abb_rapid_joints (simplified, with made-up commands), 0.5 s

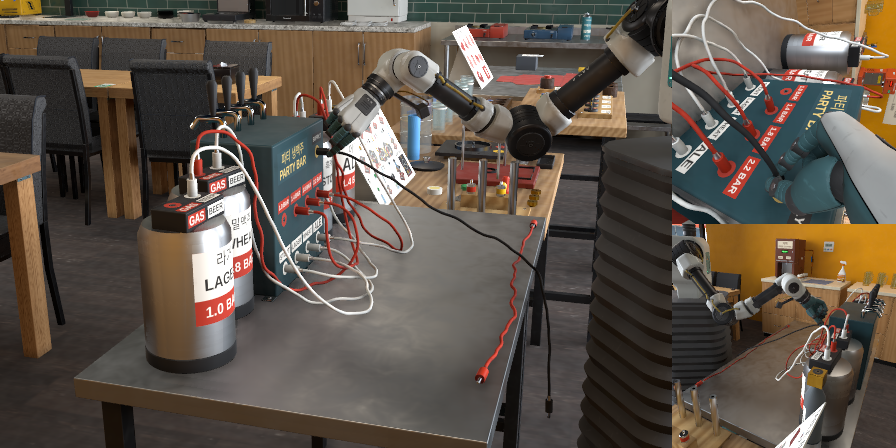R joints 35 25 92 34 -77 -73, 620 -387 242, 52 -44 -73, 52 84 -14, 0, tips 19 37 125, 17 54 126, 6 45 63, -10 42 56, -22 41 51. Torso joints 360. Base. Camera 1094 1314 630, -26 -92 -30, -96 27 0
MoveAbsJ [34.7,25.4,91.5,34.4,-77.1,-73.4], v10, fine, tool0;
g_MoveTo 0.0;
Set_thumb [18.9,37.1,124.7];
Set_index [17.1,54.4,126.1];
Set_middle [6.2,45.1,63.0];
Set_ring [-10.3,41.9,56.1];
Set_little [-21.7,41.3,50.9];
Set_torso [360.0];
Set_base [0.0,0.0,0.0];

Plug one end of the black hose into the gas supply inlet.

MoveAbsJ [35.7,25.6,89.6,34.1,-75.7,-74.6], v20, fine, tool0;
g_MoveTo 0.3;
Set_thumb [17.0,56.0,117.8];
Set_index [19.7,35.9,118.5];
Set_ring [-9.9,41.5,56.6];
Set_little [-21.2,41.3,50.7];
Set_base [-0.2,0.1,0.0];
